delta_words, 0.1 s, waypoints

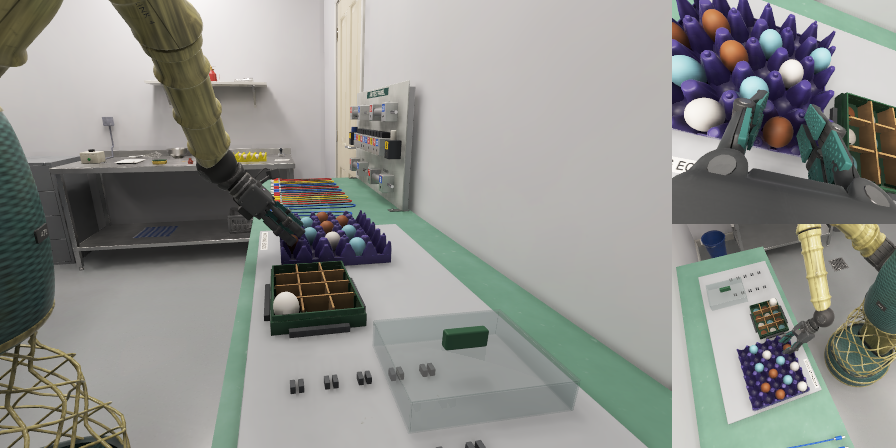R -107 270 814, 69 71 11, 16 0 -99, 50. Base. Camera 355, 0 30 95, 100 0 0

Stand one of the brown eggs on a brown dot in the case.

R right 0 close 14
